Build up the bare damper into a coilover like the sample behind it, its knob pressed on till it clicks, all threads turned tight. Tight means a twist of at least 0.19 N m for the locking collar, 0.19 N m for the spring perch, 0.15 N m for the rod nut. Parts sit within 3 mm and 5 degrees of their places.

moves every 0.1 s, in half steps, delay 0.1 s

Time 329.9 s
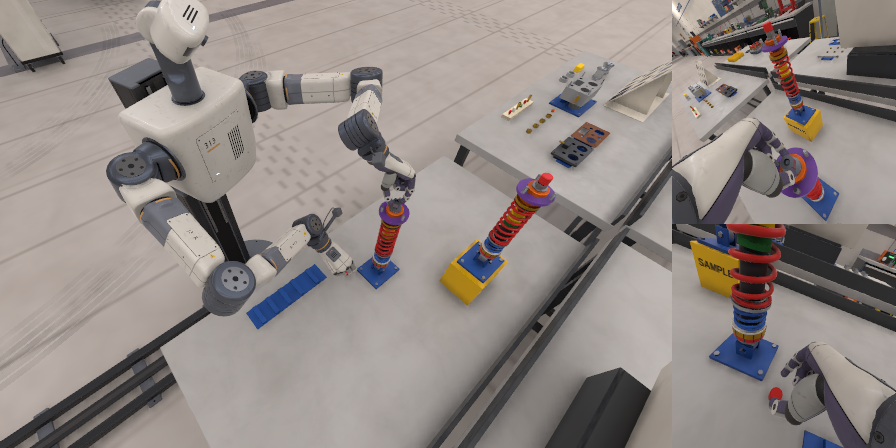C553 R516735382526594522565500424021t515522624i515572625m506543574r490540566l479539560e445661325 L544655385505597475402500482009t515470624i515437625m506456567r490459559l479460554e526625474

hold
Li501505499r500500501l500500501
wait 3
Lm500501501
hold
L498498502
hold
hold
L500498500500520500500t500496500i500506499
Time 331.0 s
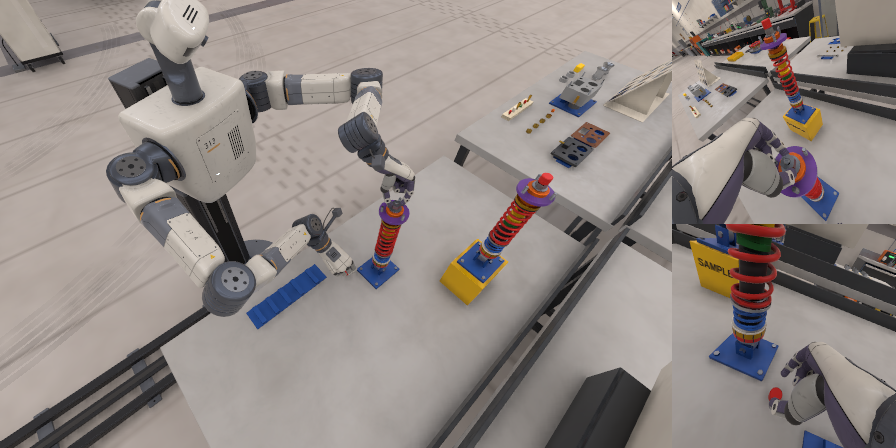C553 R516735382526594522565500424021t515522624i515572625m506543574r490540566l479539560e445661325 L544656385505597475402500482009t515470624i516436625m506457568r490458560l478460555e527626474

L502498500500546500500t500493499i501509498m500499499r500500499l501500499
L504500501500578502500t500494499i501509498m500499498r500499497l500499498
L504500501500600502500t500495499i501508498m500499498e497520579
L504500499498610500500t500494498i501509497m500499498l500499498
L502500498498612500500t500492498i502511497m500500498r500499498
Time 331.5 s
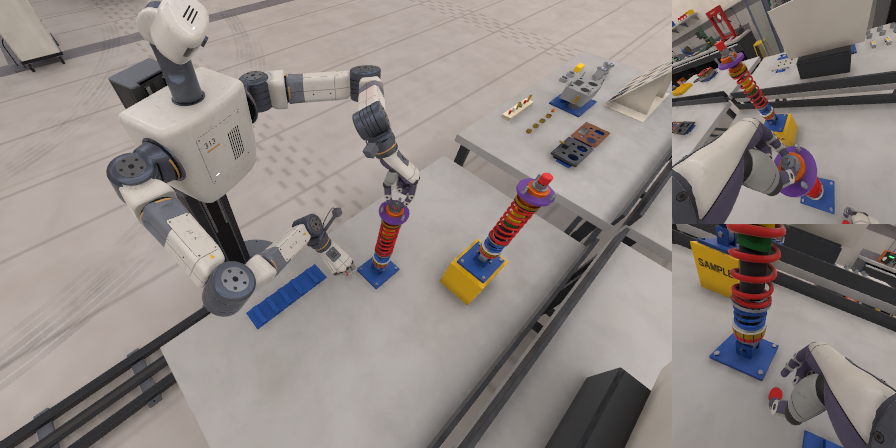C553 R516735382526594522565500424021t515522624i515572625m506543574r490540566l479539560e445662325 L544656385488597478410499544008t516469624i515436625m507455565r490458558l478459552e526630488

L503500497498608500500t500490497i502513496m500500498
L503500497500608502500t500489497i502514496
L501500496500608502500t500488496l500500499
L501500496500610500500
L499500494498614500500m500500499e504502407
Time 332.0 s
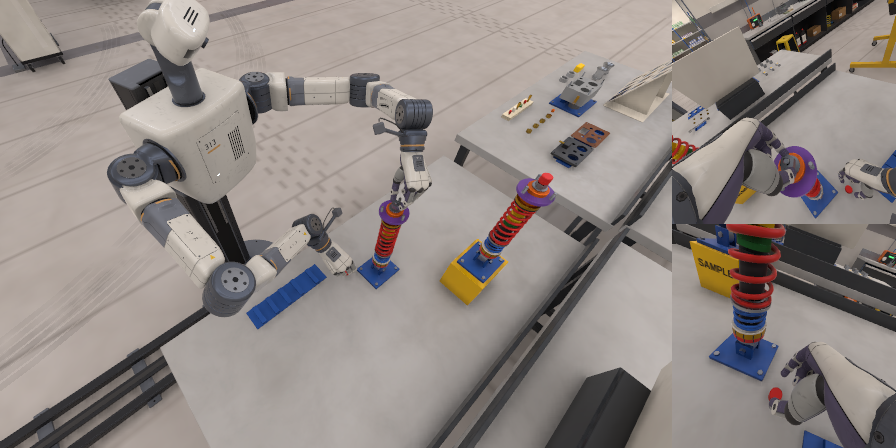C553 R516735382526594522565500424021t515522624i515572625m506543574r490540566l479539560e445662325 L545656385475597496479499598008t515468624i515437625m507455563r490457556l478458551e527636484

L499500494498616500500t501491497i502513496
L497500495498606500500t500495499i501507498
L497500497500584500500t500499500i500499500m500500501
Lt500501500i500497500m500500501
L500500500500496500500t500503500i500495500
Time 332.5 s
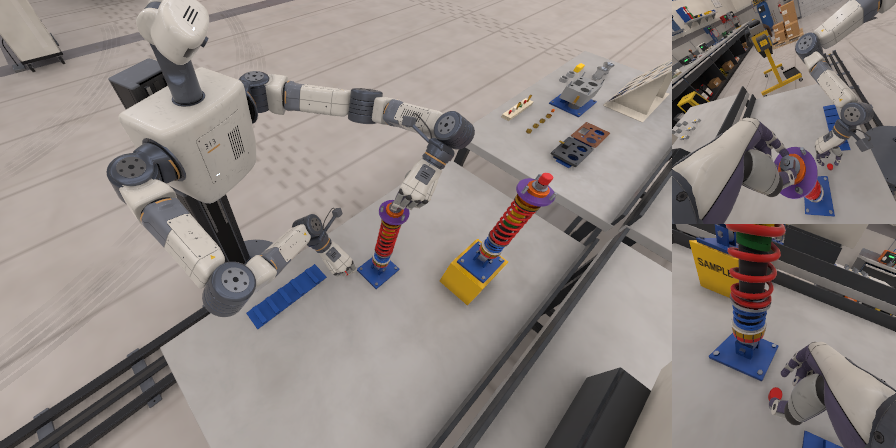C553 R516735382526594522565500424021t515522624i515572625m506543574r490540566l479539560e445662325 L544656385477597513550500586010t515471624i515436625m507455563r490457556l478459551e525634462

L502500502500450498500t500503499i500495500
L503502505500416498500e515516608
L502502509500396500500t500501500
L500500508500390500500t500501500m500501505r500502503l501502502
L499498506498390500500t500502501m500500506r500501503l501502505
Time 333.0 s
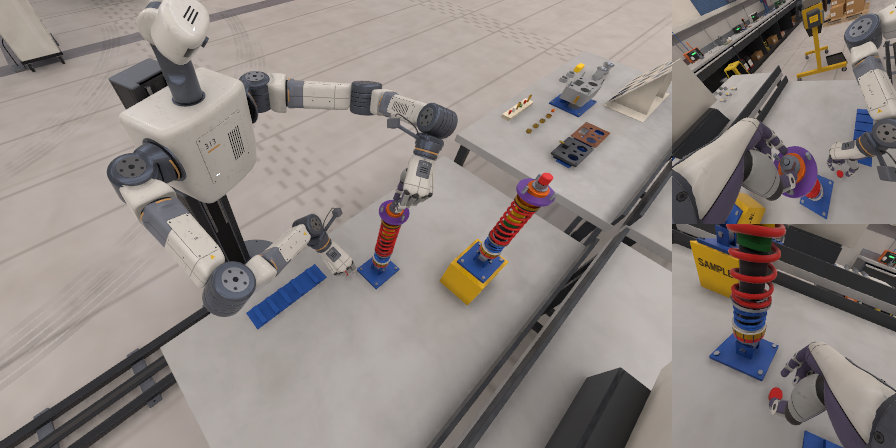C553 R516735382526594522565500424021t515522624i515572625m506543574r490540566l479539560e445662325 L545656385474597498489499599016t515474624i515431625m507456565r490457557l478459551e527636482

L497498503498392500500m500500506r500502507
L497500503498394500500m500500506r500500504
L497500503500396500500m500501504r500500504l500499503
L498500502500394500500t501495500i500504500m499500503r500501504l500500504
L496500499500390500500e504466456
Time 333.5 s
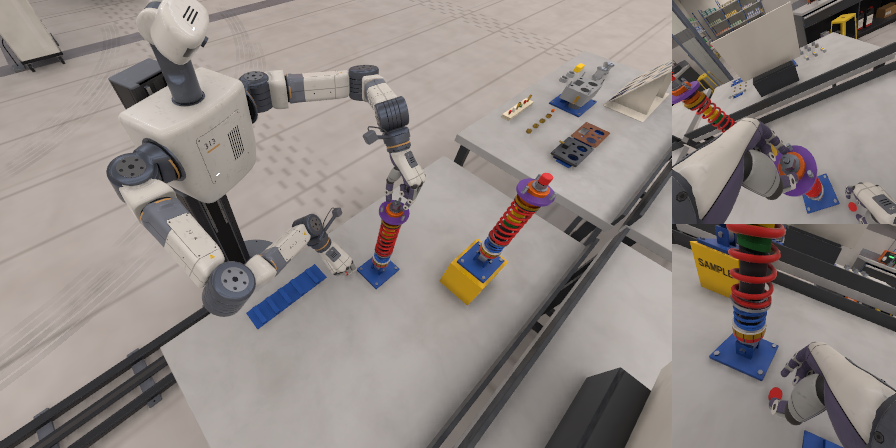C553 R516735382526594522565500424021t515522624i515572625m506543574r490540566l479539560e445662325 L544656386486597479416500555016t515475624i515431625m506457573r490459564l478460558e526630491

L496500499498396500500t500495500i500505500
L496498499500414500500t500496500i499500500m500500501
L498500502500440500500t500496500i500499500
L500500500502468500500t500496500
L502500500502496500500t500499499i500502499
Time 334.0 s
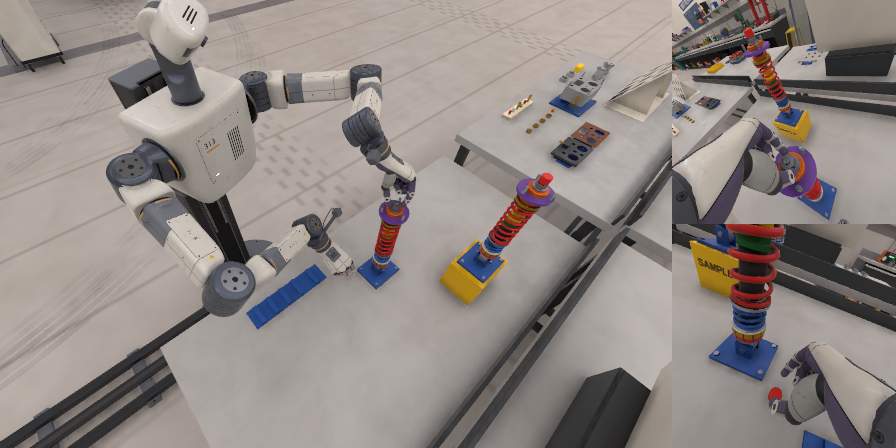C553 R516735382526594522565500424021t515522624i515572625m506543574r490540566l479539560e445662325 L544656385501596473400500497010t515470625i515433626m506456574r490460566l478461559e527626480

L502500500502526500500t501493498i501508498m500500499r500500499l501500499e499496522
L504502501500552500500t501488496i501513497m500500497r500500497l501500497
L504502501500580502500t501486496i502514497
L504502499500600502500i502512497m500500497r500500497l501500497
L505500497500608502500m500500497r500500497l501500498
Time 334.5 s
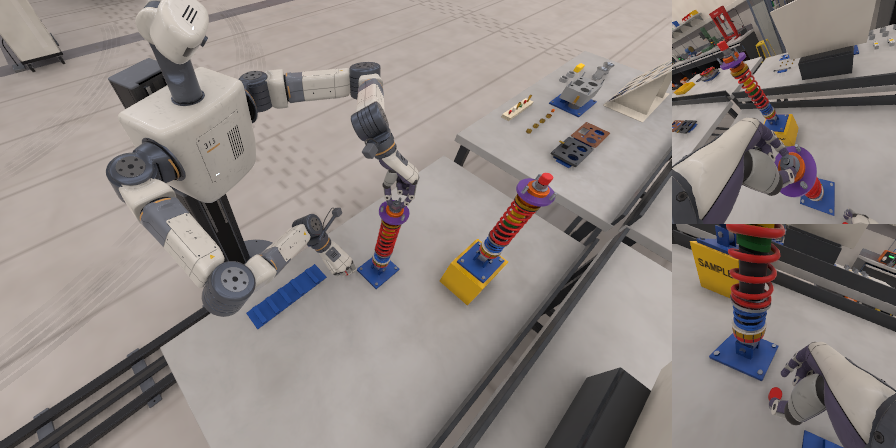C553 R516735382526594522565500424021t515522624i515572625m506543574r490540566l479539560e445661325 L544656385491597476406500533007t515468624i515436625m506456571r490460563l479461557e526627486

L505502497500608500500i502513496m500500497r500500497l500500498
L503502495500608500500m500500497r500500497l500500498
L503500495498606500500
L501500494498608502500i501512496m500500497r500499497l500499498
L499502494498610502500
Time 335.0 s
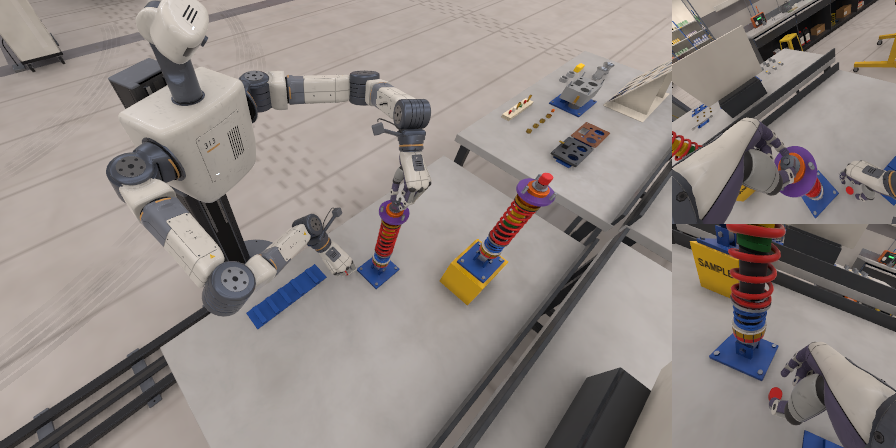C553 R516735382526594522565499424021t515522624i515572625m506543574r490540566l479539560e445661325 L545656385476597492467499594007t515468624i516436625m506456567r490460559l479460554e527634488

L499500494500610500500m500500497l500499498e501494394
L497500493500608500500t501490497i501508498
L497500495500590498500t500497499i500502499m500500501l500500501
L497500495498562500500t500501500i500499500r500500501
L498500500500514498500t500503500i500496500
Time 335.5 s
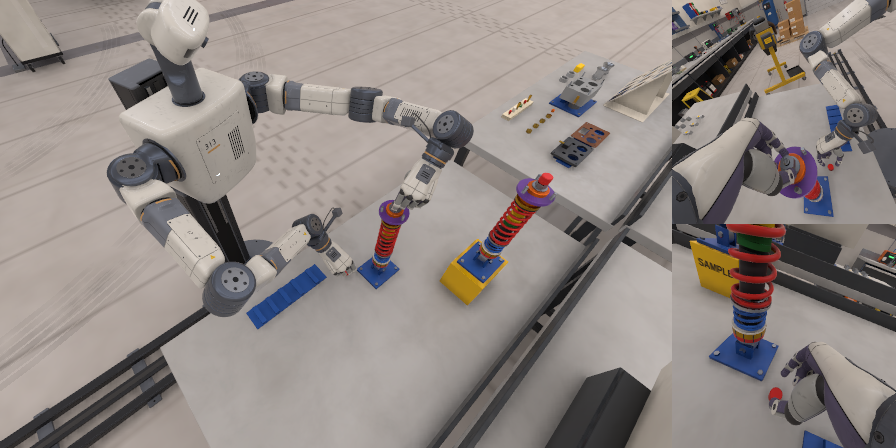C553 R516735382526594522565500424021t515522624i515572625m506543574r490540566l479539560e445662325 L545656385477597512548500588009t515470624i515436625m506456565r490459557l478459552e526634464

L500500502500468498500t500503500i501495501
L503502507502426498500i500497500e517514600
L505500507500404500500
L502500509500392500500t500502500m500500502r500500502l500501501
L499500506498390500500i500499500m500500505r500501503l501502503
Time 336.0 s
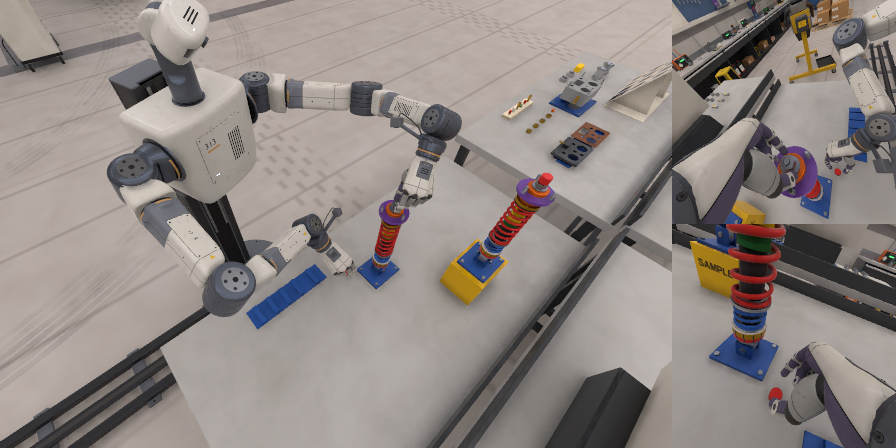C553 R516735382526594522565500424021t515522624i515572625m506543574r490540566l479539560e445662325 L545656385474597502507499600014t515474624i515432625m506456566r491459558l478459553e527635474

L497500503498392500500t500502500m500500503r500502503
L497498503500394500500m500500502r500500502l501501503
L497500503500396500500t500501500m500500502r500500502l500500502
L495500503500396500500t500495500i499503501m500500505r499499504l500499503
L496500501500392500500e502464474
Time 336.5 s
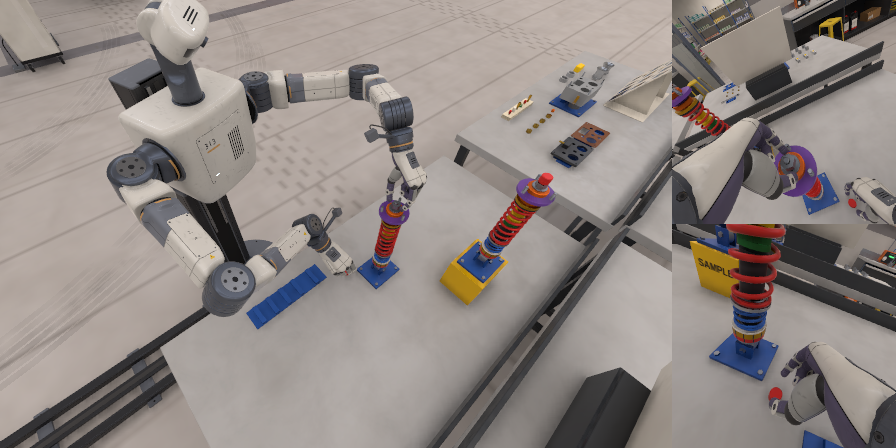C553 R516735382526594522565500424021t515522624i515572625m506543574r490540566l479539560e445662325 L545656386483597482427500568017t515476624i515431625m506457571r491460563l479461557e526631492

L496498499500394500500t500495500i500504500l500500502
L498498500500408500500t500496500i500502500
L498500500500428500500t500499500i500503500
L500500500500458500500t501495498i501508498m500500499r500500499l500500499
L500500500500484500500t501490497i502513496m500500497r500500497l501500497
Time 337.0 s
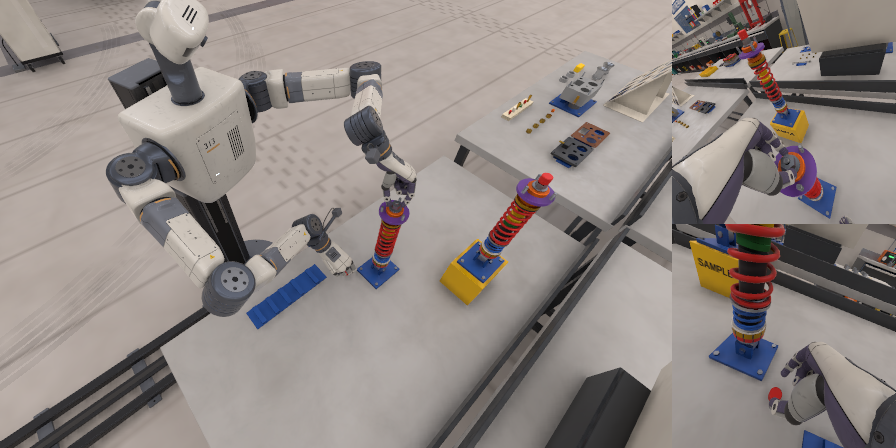C553 R516735382526594522565500424021t515522624i515572625m506543574r490540566l479539560e445661325 L544656385500596474400500499009t515470624i515435626m506457574r490460566l478461559e527625480

L502500500500516500500t501487496i502515495e499496514
L502500500502540500500i502513496m500500497r500500497l501499497
L502500500502570500500t501487496m500500497r500500497l501499497
L502500498500592500500m500500497
L504500499498604502500m500500497r500499497l500500498
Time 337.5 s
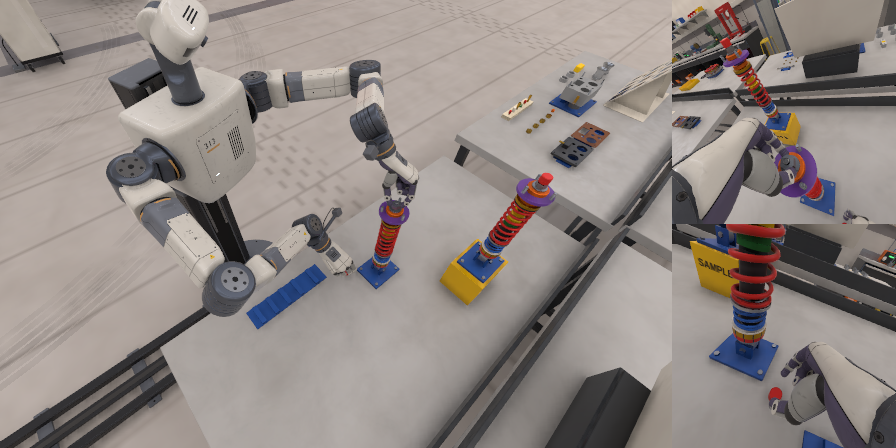C553 R516735382526594522565500424021t515522624i515572625m506543574r490540566l479539560e445661325 L544656385490597477407500538007t515469624i515437625m507456569r490460561l479460555e526627488

L505500497498604502500m500500497r500499497l500500498
L503500497500606500500
Re500500500 L501500494500606500500m500500497r500499498l500499498e503522476
L501500494500608500500
L501500494498608500500m500500497r500499498
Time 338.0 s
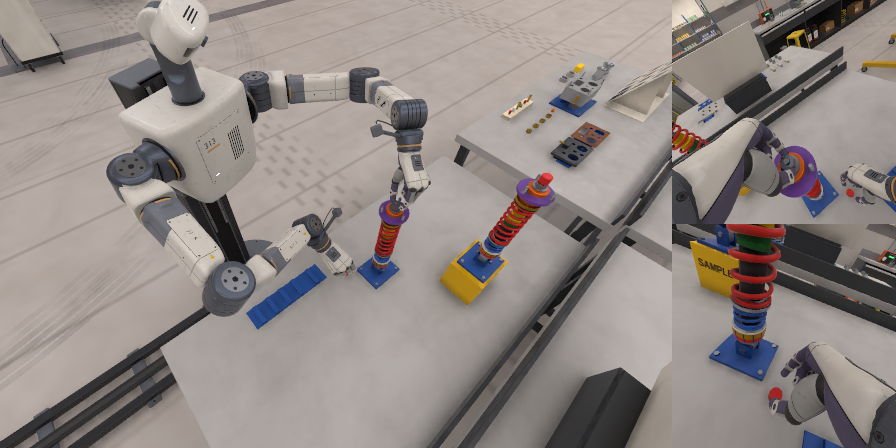C553 R516735382526594522565500424021t515522624i515572625m506543574r490540566l479539560e445661325 L545656385476597491461499592007t515469624i515437625m507456565r490459558l478459552e526633490

L499500494498610500500
L497500493498610500500t501489497i502512497m500499499r500499499l500499499
L495498495500596500500t501495499i501505499
L495498497500576500500t500501500i500499500m500500501r500500501l500500501
L496498499500546500500t500502500i500497500r500501501l500501501
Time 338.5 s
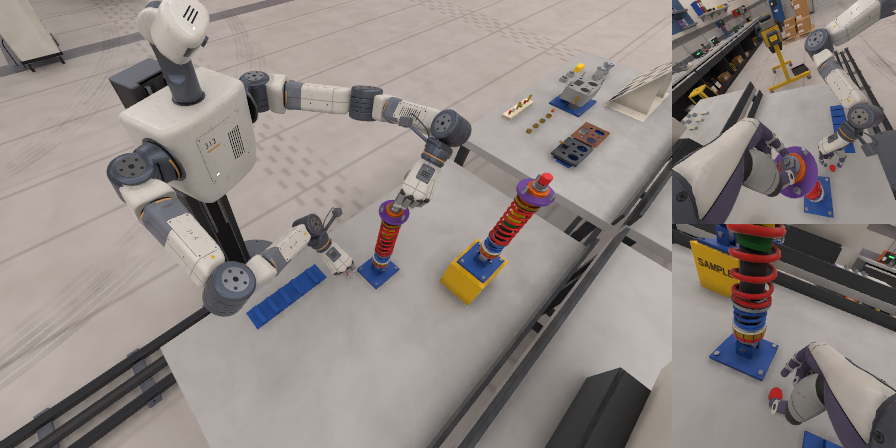C553 R516735382526594522565500424021t515522624i515572625m506543574r490540566l479539560e445661325 L545656385476597511544501590009t515470624i515437625m507455563r490458556l478458551e526634466

Lt500503500i500495500
hold
L500502500502500498500t500501500
L500502500t500502500m500501503r500500502l501500501
L500500500500494498500i500499500m500500506r500500504l500500503
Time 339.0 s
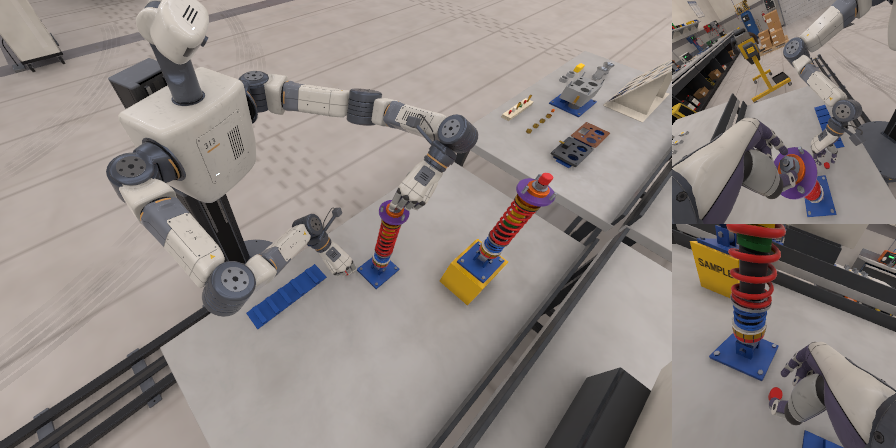C553 R516735382526594522565500424021t515522624i515572625m506543574r490540566l479539560e445661325 L544656385478597514557500582015t515474624i515432625m507456565r490459558l478459552e524632458

L502500500500476500500t500502500m500500506r500501503l501501503e508500537
L503500503500452500500m499500506r500501506l500501502
L505500507500422500500m499500502l501502503
L503500507500402500500m500500502r500500504
L501500506500392500500m500500502l501501503
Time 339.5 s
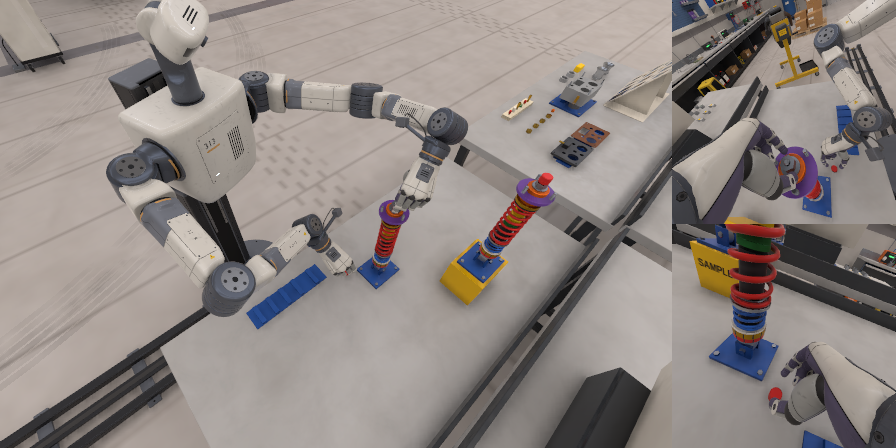C553 R516735382526594522565500424021t515522624i515572625m506543574r490540566l479539560e445661325 L545656385475597506522499598017t515476624i515430625m506457572r490460564l479461556e526633469

L497500505498392500500
L497500503498394500500e493476580
L495500503498394500500l500499501
L495498503500396500500
L495498503500394500500t500496500i499504500
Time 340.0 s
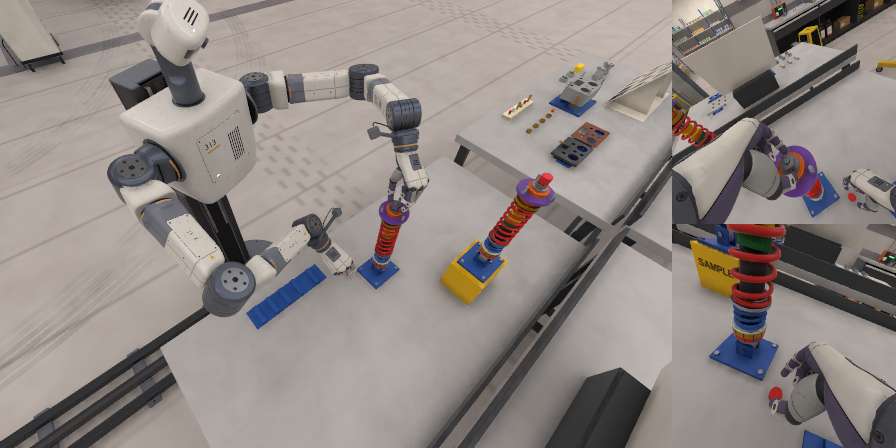C553 R516735382526594522565500424021t515522624i515572625m506543574r490540566l479539560e445662325 L545657385480597484438500578017t515476624i515430625m506457574r490460566l479461559e526631491

L498498502500394500500
L496500499498396500500t500496500i500505500
L498500500498412500500t500496500i500501500e503474439
L498500500500432500500
L500498500502460500500t500496500
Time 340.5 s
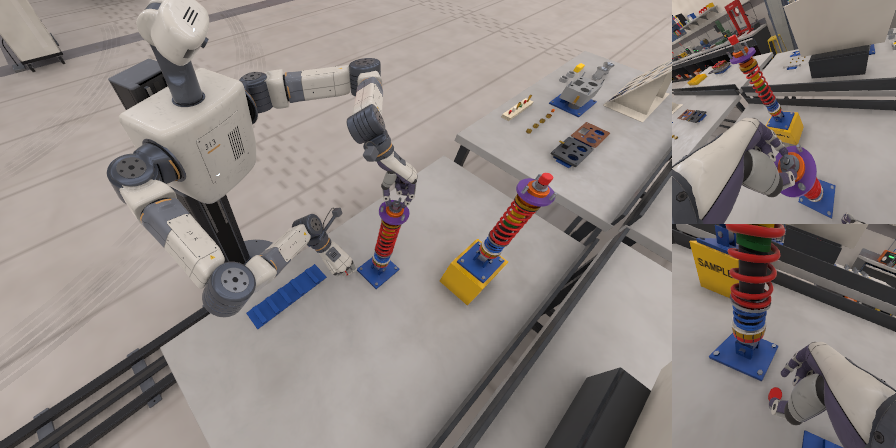C553 R516735382526594522565500424021t515522624i515572625m506543574r490540566l479539560e445662325 L544656385498596474400501509011t515471624i515433626m506457574r490460566l479461559e526624484

L500500500502486500500t501497499i501506499
L502502500502518500500t501492497i502512497m500500498r500500498l500500498
L504502501500544502500t501490497i502513497m500500497r500500497
L504502501500572502500t501489497m500500497l501500497e498514557
L504500499500594502500t501488497i501511497m500500497r500500497
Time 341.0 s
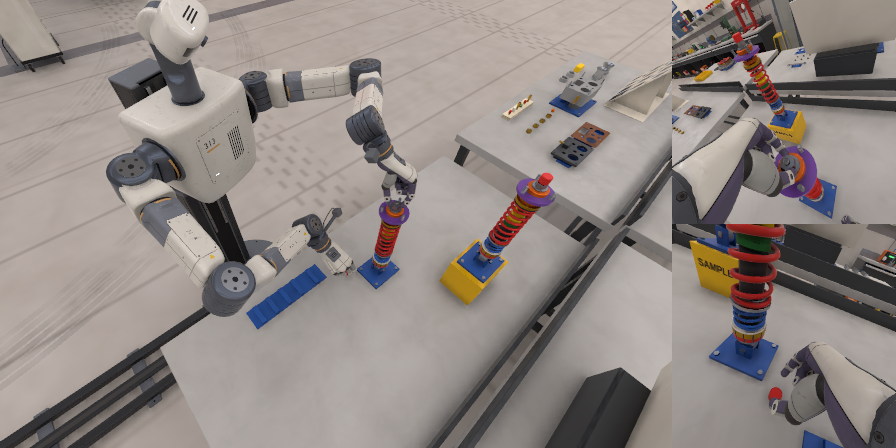C553 R516735382526594522565500424021t515522624i515572625m506543574r490540566l479539560e445661325 L544656385496597475401500516008t515470624i516437625m506457571r491460563l479461557e526623483

L502500498500604500500t501487496i501512496m500500497r500500497l501499498
L503502497500606500500m500500497l500500498
L503502497498606500500t501488496m500500497r500500497l500500498
L503500495498606502500
L501500494500606502500m500500497r499499497l500499498
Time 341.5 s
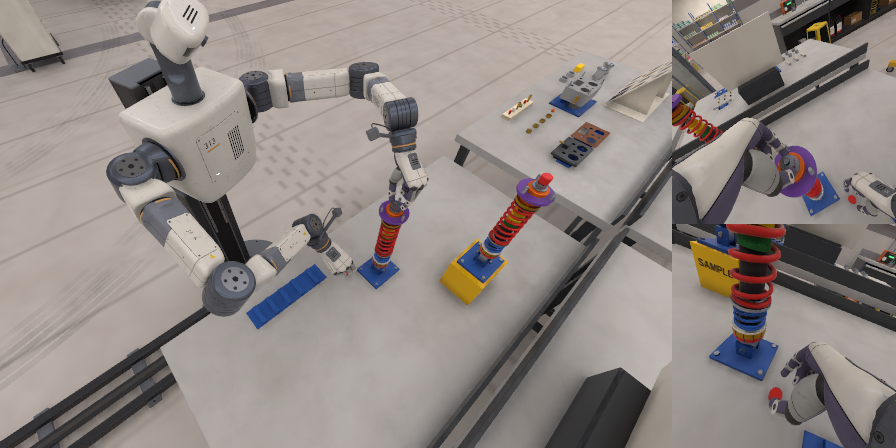C553 R516735382526594522565500424021t515522624i515572625m506543574r490540566l479539560e445661325 L545656385478597487447500585007t515469624i515436625m506457567r491460559l479460554e526630492

L501500494500610500500
L499500494498610500500
Re500500500 L497500495498608500500t501490497i502510497m500499499r500499499l500499499e495490382
L497500495498594500500t500496499i501504499l500500499
L497500497500572498500t500501500i500499500m500500501r500500501l500500501
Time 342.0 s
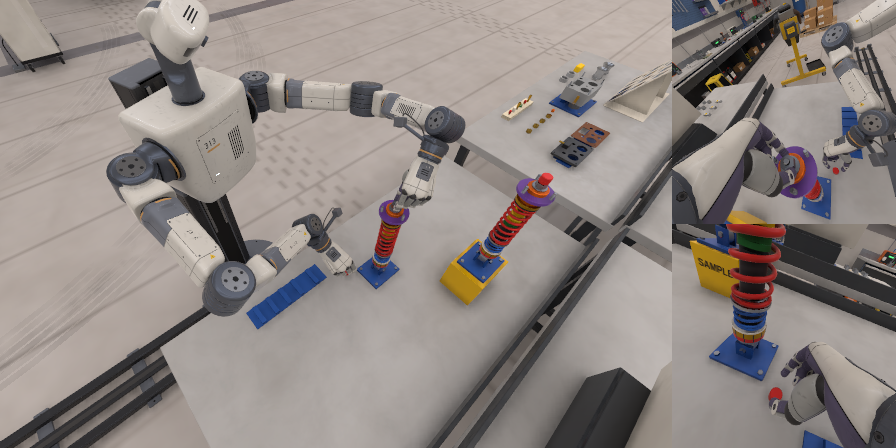C553 R516735382526594522565500424021t515522624i515572625m506543574r490540566l479539560e445661325 L545656385475597508533500594008t515469624i515437625m506456564r490459557l478459552e527634472

L498500500500526500500t500502500i500497500r500501501
L500500502502480498500t500503500i500495500
L503500505500438498500
L503500507500410498500e514510614
L503500507500394500500t500502500m500500503r500500502l500500502
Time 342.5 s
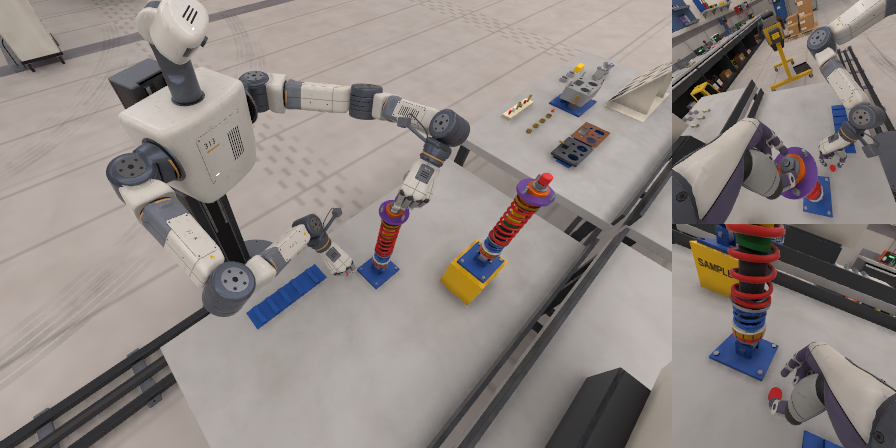C553 R516735382526594522565500424021t515522624i515572625m506543574r490540566l479539560e445661325 L545656385475597506521500598015t515474624i515432625m506456565r490460558l478459553e527634473

L501500506500390500500i500499500m500500506r500500504l500500503
L499500506498394500500m500500506r500501504l501502505
L497500503498396500500m500500502r500502503l501502503e492466566
L495500503498398500500t500501500m500500502r500500502l501501503
L495498503500400500500m500500502r500500502
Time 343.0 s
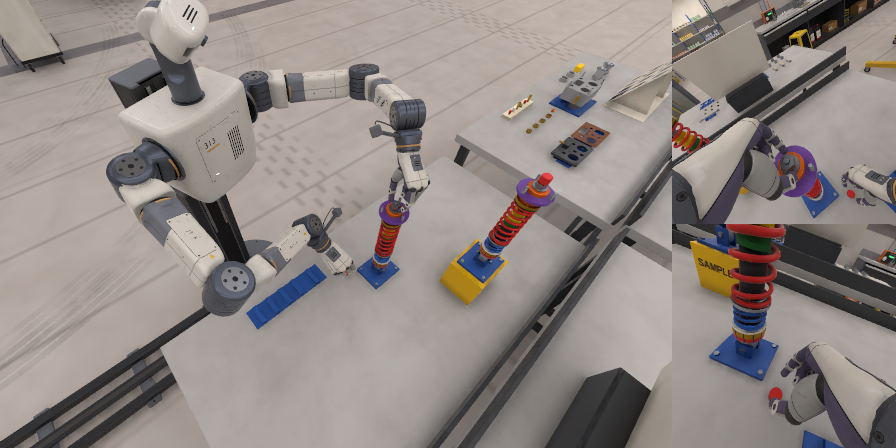C553 R516735382526594522565500424021t515522624i515572625m506543574r490540566l479539560e445661325 L545657385480597484438500579017t515475624i515430625m506457571r490461563l479461558e526628492

L496498501500398500500t500496500i499503500m500500503r500499503
L498500500500396500500l500500501
L498500500500402500500i500504500
L498500500500418500500t500497500i500504500
L498498500500444500500i500504500e500482453
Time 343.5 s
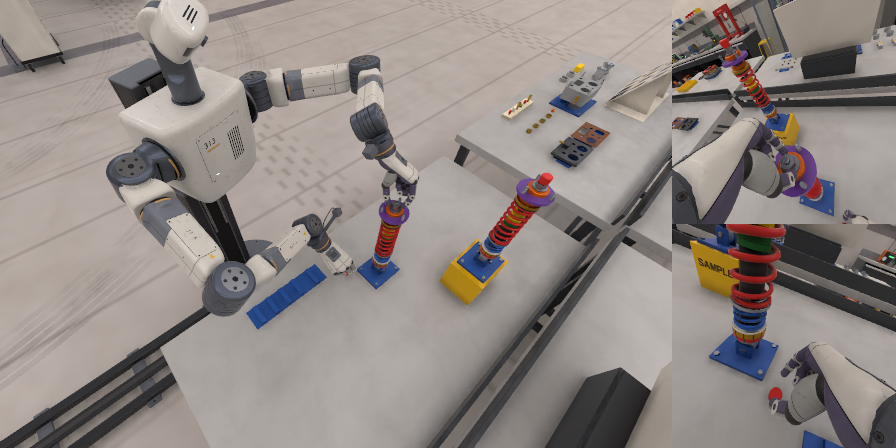C553 R516735382526594522565500424021t515522624i515572625m506543574r490540566l479539560e445661325 L544656385498597474401500510011t515472624i515434625m507457574r490460566l479461560e526622483

L500500500500472500500t500497500i500499500
L500500502502500500500t500500501i500499500
L502500502502526500500t501497499i501506499l500500499
L504502501502554500500t501492497i502512497m500500497r500500497l500500498
L504502499500582502500t501486496i502516496l501500497e497520559
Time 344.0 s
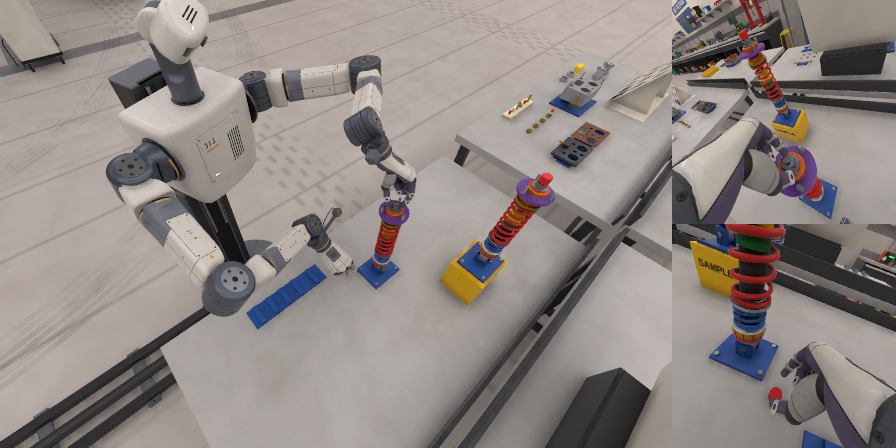C553 R516735382526594522565500424021t515522624i515572625m506543574r490540566l479539560e445661325 L544656385496597475401500514009t516470624i515436625m507457573r490460565l478461559e526622484

L504502499500600502500i502514496m500500497r500500497
L502500498498604502500m500500497r500500497l501499497
L503500497498600500500m500500497r500500497
L503500495498600500500m500500497r500500497l500500498
L501502494500600500500m500500497r500500497l500500498
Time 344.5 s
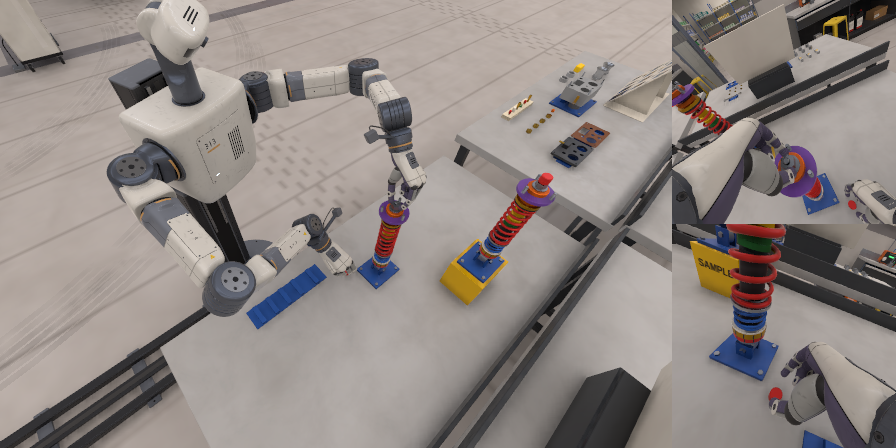C553 R516735382526594522565500424021t515522624i515572625m506543574r490540566l479539560e445662325 L545656385479597486444500583008t515469624i515436625m507456568r490460560l479460555e526629492

L501502494500604500500
L499502494500608500500t501488496m500500497r500499498l500499498
Re498500500 L499500494500610500500e501504394
L497500493500608500500t501491497i502510497
L497500495498592500500t500497499i500503499m500500501
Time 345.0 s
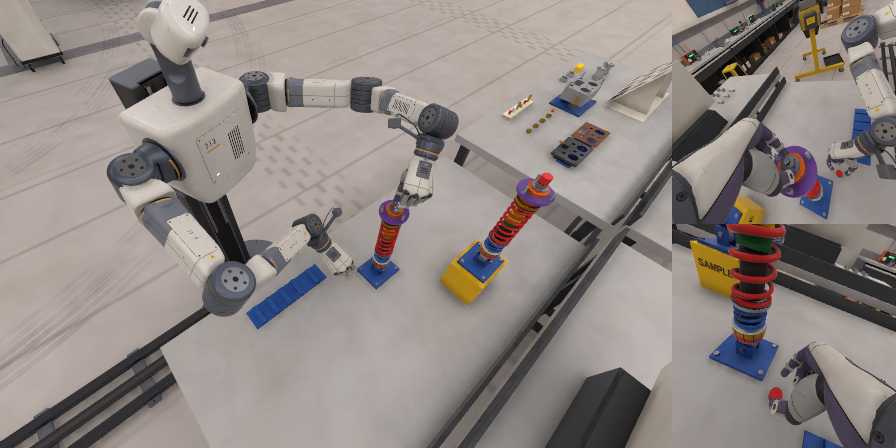C553 R516735382526594522565500424021t515522624i515572625m506543574r490540566l479539560e445662325 L545656385475597506519499598008t515469624i515436625m507456564r491459558l479459552e527633477

L497500497498568500500t500501500i500499500r500501501l500501501
L498500500500538500500t500502500i499496500
Lt500504500i500494500m500500501
Li500496500
L502500500500500498500
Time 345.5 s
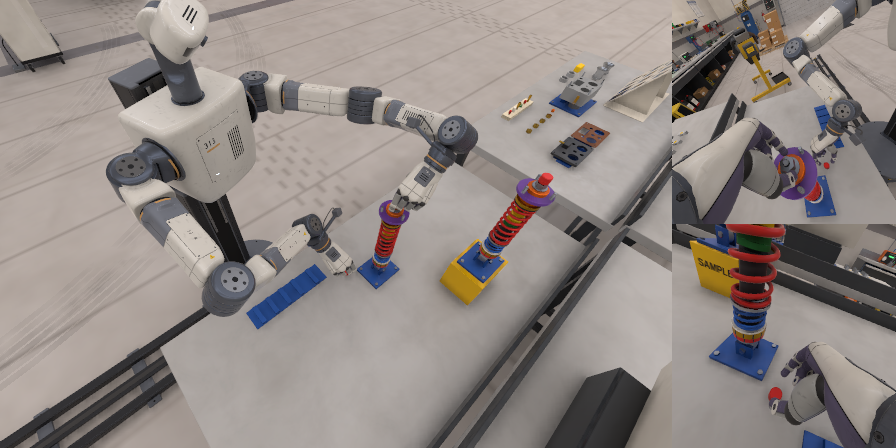C553 R516735382526594522565500424021t515522624i515572625m506543574r490540566l479539560e445662325 L544657385478596514557501582015t515474624i515432625m507456566r491460559l478460553e524631458

Lm500500503r500500502l500500502
Lt500501500i500499500m500500505r500500503
L500500500500488500500m499500506
L502500502500470500500m499500502r500500502l500500502
L503500505500442500500m500500502r500500502e514512585
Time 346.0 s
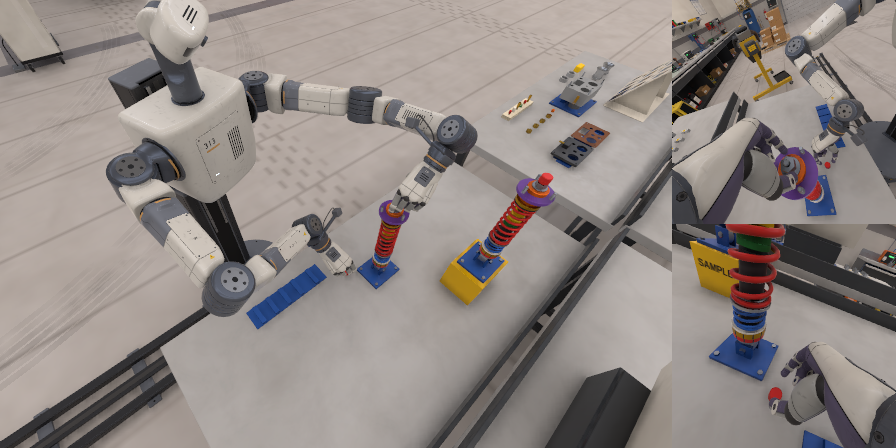C553 R516735382526594522565500424021t515522624i515572625m506543574r490540566l479539560e445662325 L544656384478597514553500585017t515475624i515430625m506457571r491461561l478460555e525631459

L503500507500416500500m500500502
L501500506500396500500r500500502l501500502
L499500506500390500500m500500502r499499503l501500503e501492617
L497500505498392500500r499500502l500500502
L497500503498396500500r500500502l500500501
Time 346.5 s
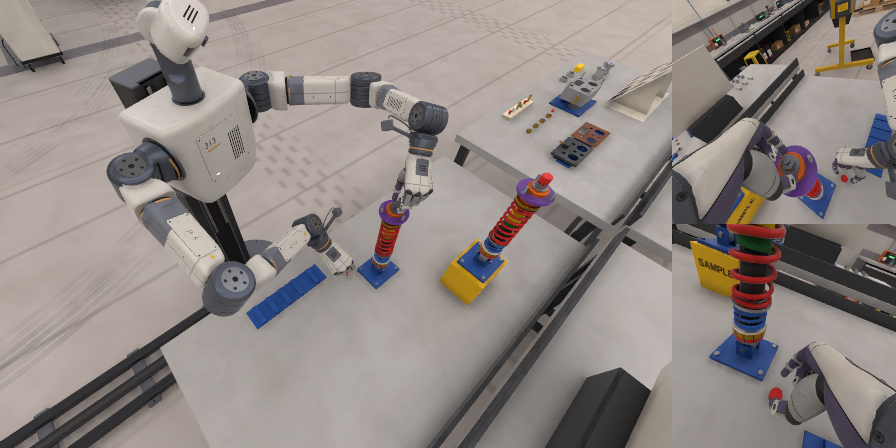C553 R516734382526594522565500424021t515522624i515572625m506543574r490540566l479539560e445662325 L545657385475597496481499598017t515476624i515430625m506457574r490460565l479461559e527632483

L497502503498400500500r500500501
L498500502500402502500
L496500501500400502500t501496500i500504500e500486492
L496498501500394500500
L496498501500394498500t500497500i500504500
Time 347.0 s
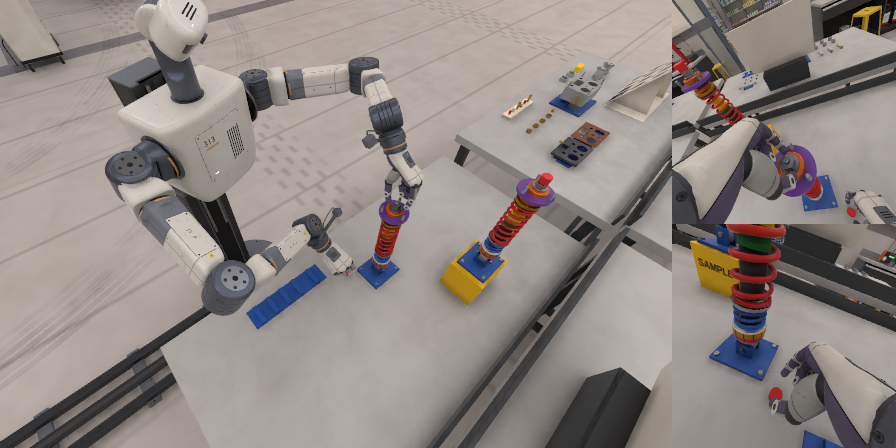C553 R516735382526594522565500424021t515522624i515572625m506543574r490540566l479539560e445662325 L544657386488597477410500544013t515473624i515432625m506457574r490460566l479461559e526626490

L498496500500410498500t500497500i500502500
L498500500500434500500i500499500
L500500500500464500500t500497500e499486467
L500500500500492500500t500497500
L502500502502520500500i500504499
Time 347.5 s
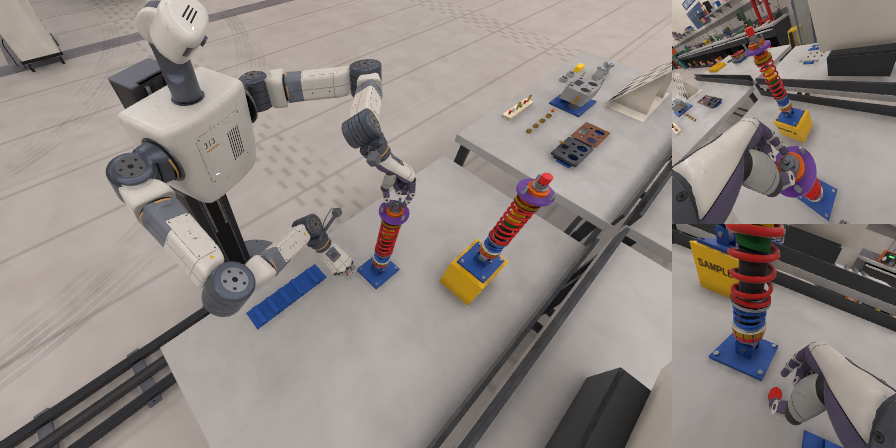C553 R516735382526594522565500424021t515522624i515572625m506543574r490540566l479539560e445662325 L544656385501596474400501498011t515470624i515432625m506457574r490460566l479461559e526622480

L504500501502546502500t501493498i501510498m500500498r500499498l500500498
L504502501502574502500t501488496i502514496m500500497r500500497
L504502499500596502500m500500497r500500497l501500497e497526561
L504502499498606500500t500488497i501512497m500500497r500500497
L505500497498604500500t500488497i501512497m500500497r500500497l501499498
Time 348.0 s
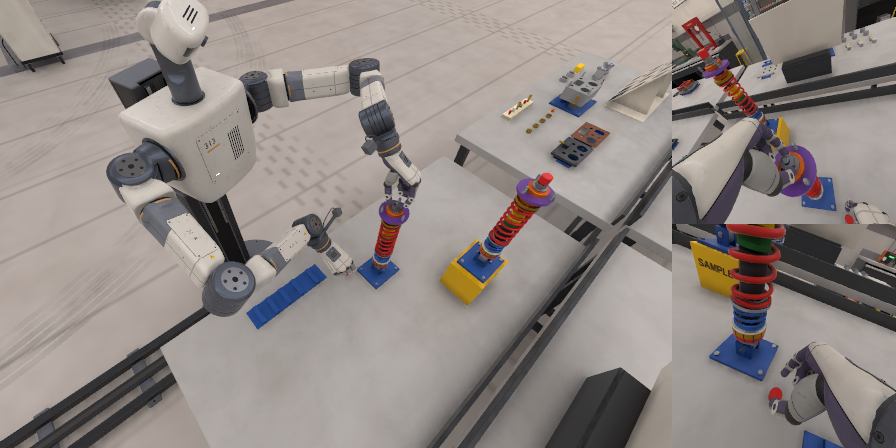C553 R516735382526594522565500424021t515522624i515572625m506543574r490540566l479539560e445662325 L544657385487597478413499549007t516469624i516436625m507457571r490460563l479461556e526626489

L503500497500606500500m500500497r500500497l500499498
L503502495500606500500m500500497r500500497l500500498
L503502495500608502500m500500497l500500498
L501500494498608502500m500500497r500499497l500499498
L499500494498610500500
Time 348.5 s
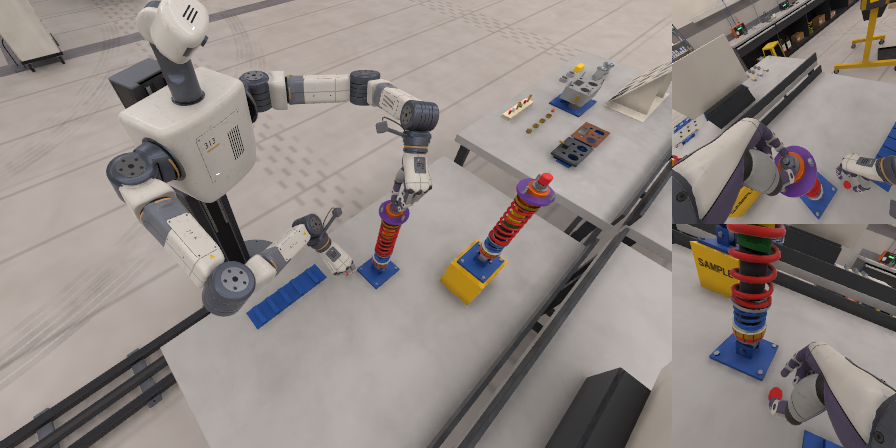C553 R516735382526594522565499424021t515522624i515572625m506543574r490540566l479539560e445662325 L545657385474597496481499598007t515469624i515436625m507457566r490460559l479460553e527633486

Re500500500 L499502494498610500500t501490497i502510497m500500498l500500499e494490380
L497500495500594500500t500496499i500504499m500500501r500500501l500501500
L497500495500566500500t500501500i500499500l500501501
L498500498500522498500t500503500i500497500r500501501
L500500502500478498500t500503500i500495500
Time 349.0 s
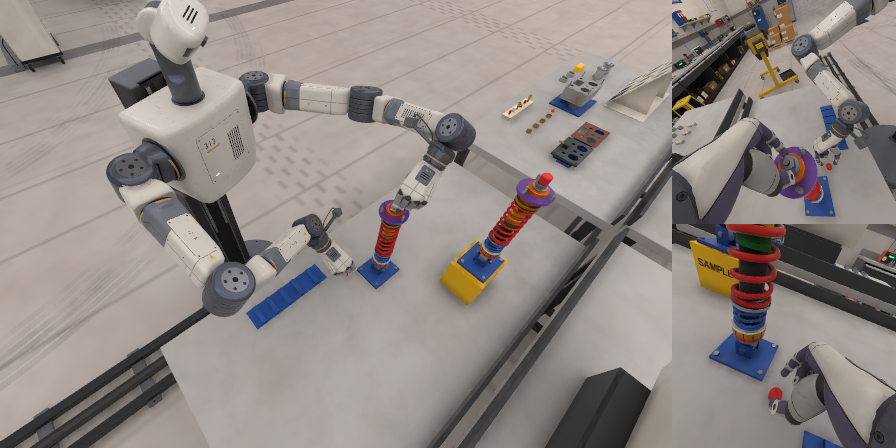C553 R516735382526594522565500424021t515522624i515572625m506543574r490540566l479539560e445662325 L544657385477597513552501585012t516472625i515435625m507457566r490460559l478460553e525632460

L503502505502434498500i500497500
L503502507502408500500i500499500e511510617
L503500507500394500500t500502500m500500503r500500503l500500502
L499498506500390498500i500499500m500500506r500500504l500500503
L497498505498392498500m500500506r500501503l500500503
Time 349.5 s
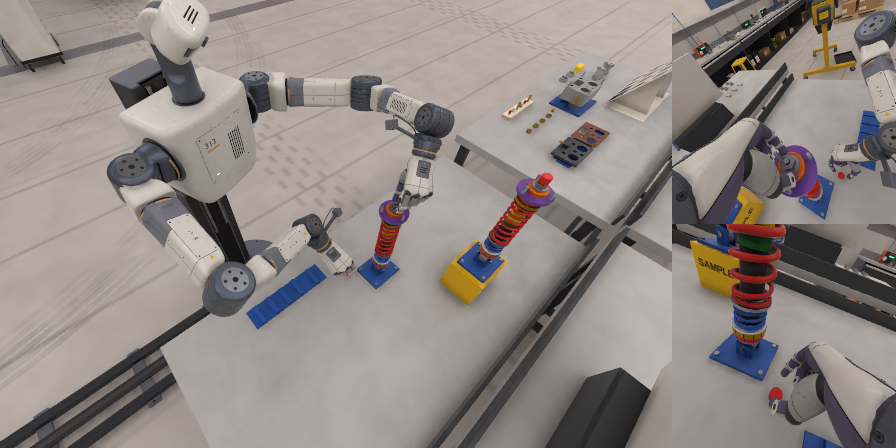C553 R516735382526594522565500424021t515522624i515572625m506543574r490540566l479539560e445662325 L545657385474597499492499600015t516474624i515432625m507457568r490460560l478460554e527633479

L495498503498396500500m500500502r500500502l500500503
L497500503498398502500t500501500m499500502r500500502
L498500502500402502500m499500502
L498500502500398500500t500495500i500503500r500499503l501501502e500462484
L496500501500394500500
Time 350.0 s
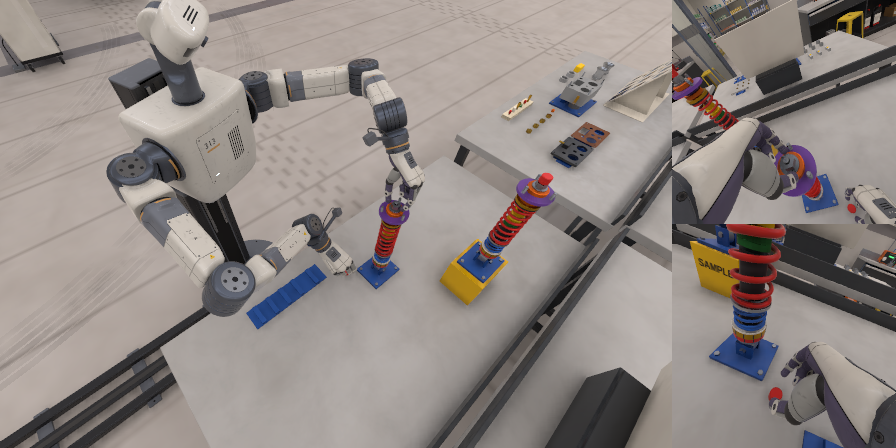C553 R516735382526594522565500424021t515522624i515572625m506543574r490540566l479539560e445662325 L544657386484597480420500560017t515476624i515430625m506457573r490461564l478460558e526628492

L496498501500402498500m500499501
L498500500500420500500t500496500i500503500
L500500500500448500500t500496500i500499500
L500500500500474500500t500497499i500502500
L500500500502502500500t500493498i500506499m500500497r500500497l500500498
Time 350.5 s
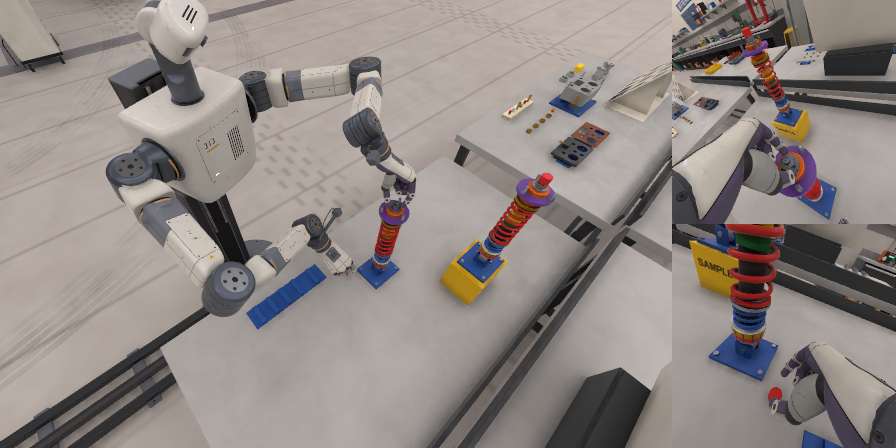C553 R516735382526594522565500424021t515522624i515572625m506543574r490540566l479539560e445662325 L544657385501596474400500498010t515470625i515432625m506456574r490460566l479461559e526621480

L502500500502530500500t501490497i501510498l501500497e499500524
L504502501502558500500t500492498i501507498m500500497r500500497
L504502499500584500500t500490497i501508498m500500497r500500497l501499497
L506502499500598502500t500489497i501509498m500500497
L505500497500602502500t501488496i501511497m500500497r500500497l500500498
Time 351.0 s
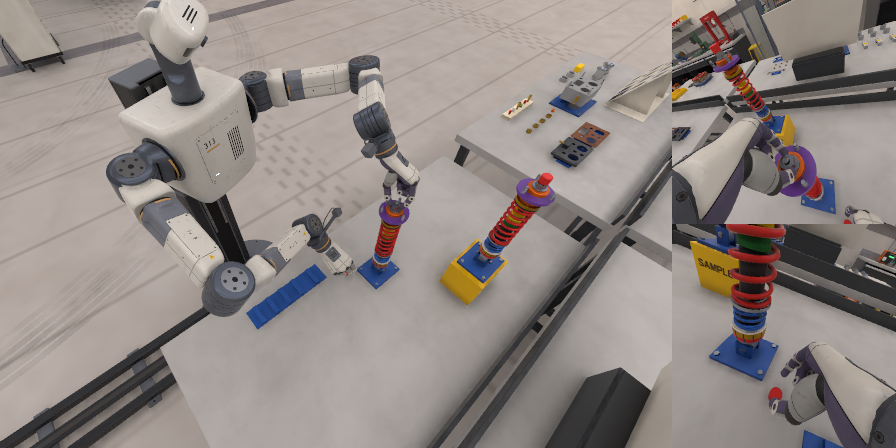C553 R516735382526594522565500424021t515522624i515572625m506543574r490540566l479539560e445662325 L544657385490597477408500539008t515468624i515435625m506456570r491460562l479460555e526623488

L505500497500602500500t501487496i502513496m500500497r499500497l500500498e500528518
L503500495498600500500m500500497l500500498
L503500495498602502500m500500497r500499497l500499498
L501500494498606502500m500500497r500499498
L501500494500608500500
